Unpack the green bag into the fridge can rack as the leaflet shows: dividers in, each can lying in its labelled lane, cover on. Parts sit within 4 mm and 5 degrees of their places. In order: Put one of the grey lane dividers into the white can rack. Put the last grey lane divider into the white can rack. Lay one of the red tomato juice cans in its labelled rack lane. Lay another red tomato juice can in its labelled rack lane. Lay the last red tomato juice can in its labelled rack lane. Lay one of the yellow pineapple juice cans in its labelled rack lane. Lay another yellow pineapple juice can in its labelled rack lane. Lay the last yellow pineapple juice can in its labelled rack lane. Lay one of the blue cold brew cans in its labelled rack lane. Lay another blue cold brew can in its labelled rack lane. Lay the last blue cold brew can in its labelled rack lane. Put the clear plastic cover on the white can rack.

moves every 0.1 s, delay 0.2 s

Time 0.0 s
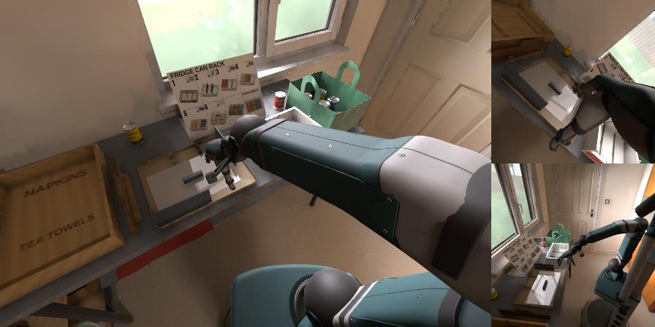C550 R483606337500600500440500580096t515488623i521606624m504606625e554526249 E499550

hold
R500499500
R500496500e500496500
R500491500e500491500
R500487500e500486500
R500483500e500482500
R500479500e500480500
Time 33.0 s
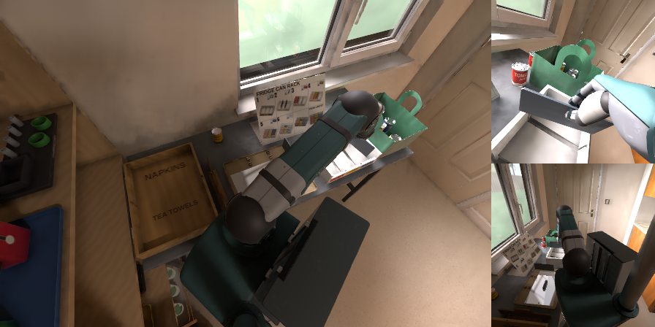C558 R634686413498596529591490540000t512540624i520551624m505554626e563579341 E448558

R500499500m499486492
R504499502498500501500
R509499503497500502500t507534482m503484490
R512500504496500503500
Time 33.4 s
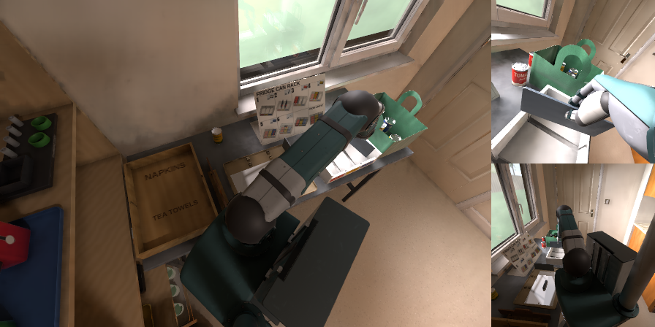C558 R634686413497596529591490540000t511540624i520551624m502553625e563579341 E448558

R513499504496500503500m502485491
R512499503497500502500m499488494
R511498503497500502500m498489495
R507499501
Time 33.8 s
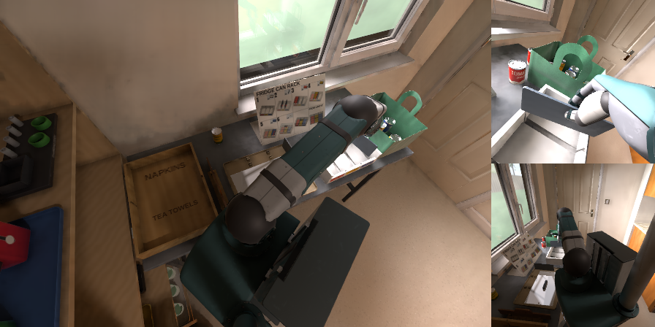C558 R638686415493597524591496541000t513539624i521551624m507553625e565583341 E448558

Rt507534482m501486492
hold
hold
R500500500t508535482m502485492
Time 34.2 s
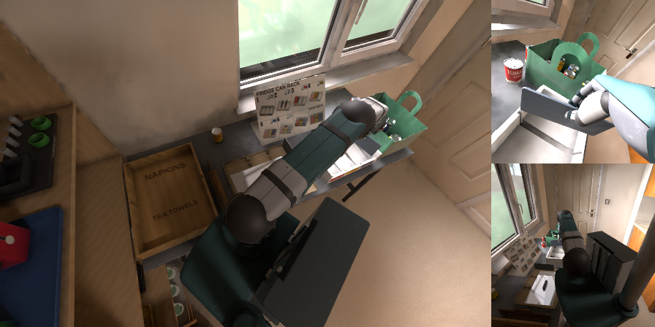C558 R641686416491597521591499541000t512539624i520551624m504554626e566586341 E448558

hold
R496501498501501500500
R493503496502502500500m499488493
R494506496502502500500
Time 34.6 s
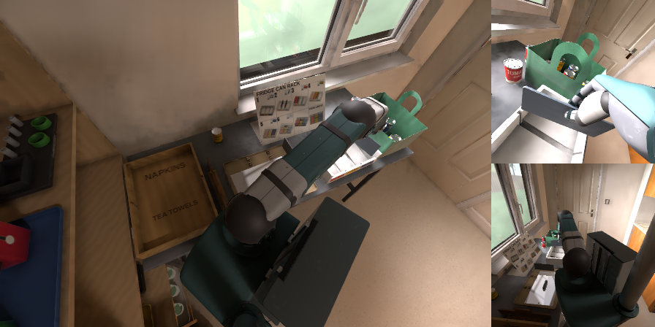C558 R641686416491597521591499541000t513539624i521551624m506553625e566586341 E448558

R497509498
R499510499t508535481m500487492
R499510500
R499506500
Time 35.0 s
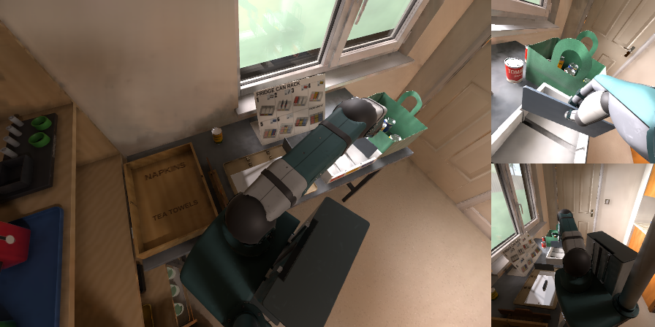C558 R639689414492597524592498539000t513539624i521551624m504553625e566585341 E448558

Rm502486492
hold
hold
Rt509535482i499478488m504485492
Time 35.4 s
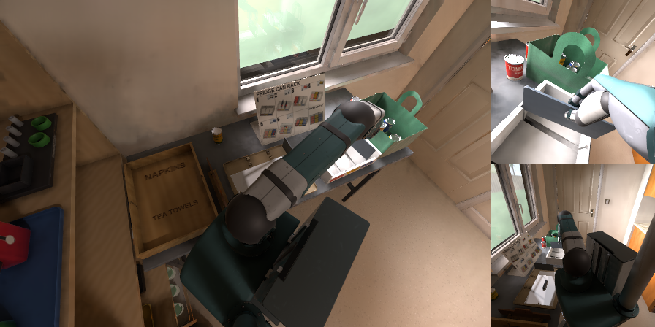C558 R639691414492597524592498539000t513539624i520551624m502553625e566587341 E448558

hold
R501499499
hold
hold
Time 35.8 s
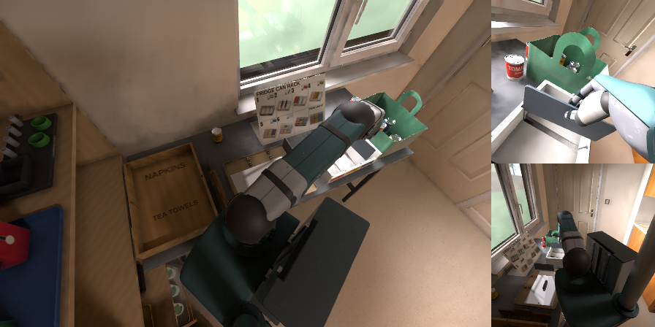C558 R639691414492597524592498539000t513539624i520551624m501553625e566587341 E448558

hold
R498505499502501498500
R496510497504501496500
R494512496504501496500
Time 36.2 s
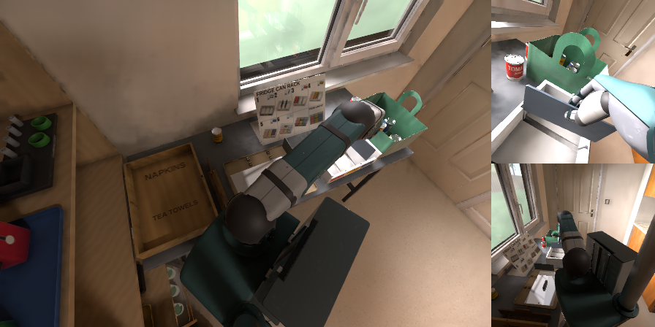C558 R639691414492597524592498539000t513539624i520551624m502552625e566587341 E448558

R494510497504501496500
R496506498t509535481
R499502499501500499500
hold
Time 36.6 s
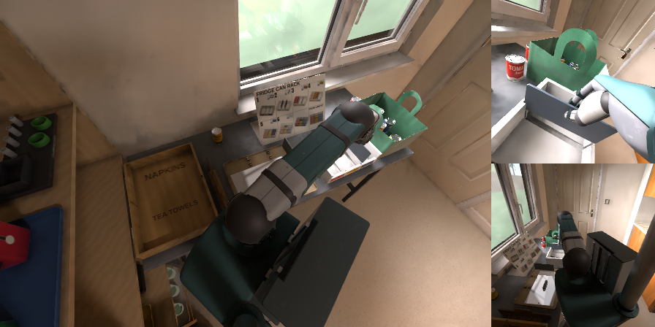C558 R637696413497595530592491538000t513539624i520551625m502552625e566588342 E448558

hold
R500504500
R500509500
R500513499499500500500
